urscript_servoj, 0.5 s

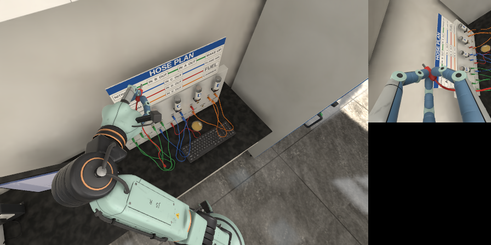R joints -38 9 29 -70 93 -131, 462 19 843, 71 -60 -36, -20 32 -92, 8, tips 0 -10 142, 12 5 144, -12 5 144. Torso joints 268. Base. Camera 164 62 1216, 39 -26 -89, -53 -85 1
servoj([-0.6591, 0.1491, 0.5146, -1.2215, 1.6313, -2.2841])
rq_move(240)
set_thumb([0.000, -0.010, 0.142])
set_index([0.012, 0.005, 0.144])
set_middle([-0.012, 0.005, 0.144])
set_torso([0.268])
set_base([0.000, 0.000, 0.0000])

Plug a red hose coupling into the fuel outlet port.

servoj([-0.6575, 0.1484, 0.5149, -1.2194, 1.6307, -2.2846])
rq_move(255)
set_index([-0.002, 0.003, 0.136])
set_middle([0.003, 0.003, 0.137])
set_base([0.000, -0.076, 0.0013])
